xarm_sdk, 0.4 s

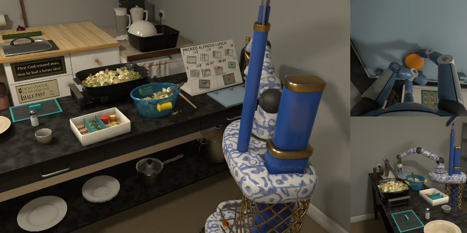R 653 -134 857, -4 -15 -99, 17 97 -16, 47, tips 0 29 102, 27 17 146, -29 17 147. Base. Camera -1144 591 1690, 86 -11 -50, -11 -99 2
arm.set_servo_cartesian([652.9, -133.6, 856.6, -170.9, -0.5, 170.0])
arm.set_gripper_position(282)
arm.move_thumb(0.0, 28.7, 101.8)
arm.move_index(27.2, 17.0, 146.5)
arm.move_middle(-29.2, 17.1, 147.0)
base.move(0.0, 0.0, 0.0)

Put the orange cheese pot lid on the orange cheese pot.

arm.set_servo_cartesian([645.8, -112.3, 922.2, -170.9, -0.4, 174.3])
arm.set_gripper_position(195)
arm.move_thumb(0.0, 28.6, 101.9)
arm.move_index(20.7, 16.0, 145.0)
arm.move_middle(-24.2, 18.5, 146.2)
